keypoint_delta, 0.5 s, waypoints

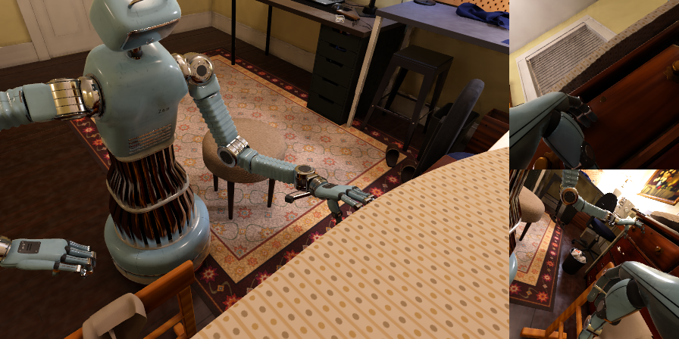R -442 774 477, 0 100 0, 96 0 27, 55, tips 16 53 128, 24 125 128, 7 124 127, -11 125 122, -28 128 106. L 307 668 564, 43 57 -71, -29 82 49, 108, tips 16 -23 126, 25 -155 127, 7 -154 127, -11 -157 122, -28 -156 103. Camera 1393, 3 65 76, 100 -5 0

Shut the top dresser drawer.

R501500500503500501494500498i500500500m500500500r500500500l500500500 L505502495498501502499503500m499497500r500501500
